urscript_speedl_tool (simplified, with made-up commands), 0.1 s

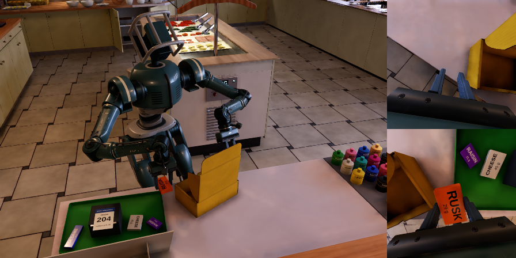R -147 906 1089, -1 100 0, -91 -1 -42, 54. L 176 910 1320, 24 86 -45, -81 -7 -58, 30. Base. Camera 1790, -1 50 87, 100 2 0

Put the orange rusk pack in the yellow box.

right: speedl(in_tool([0.022, -0.132, -0.021, -0.01, 0.00, -0.64]), a=5)
right: rq_move(137)
left: speedl(in_tool([0.000, 0.000, 0.000, 0.00, 0.00, 0.00]), a=5)
left: rq_move(186)
set_base([0.000, 0.000, 0.00])
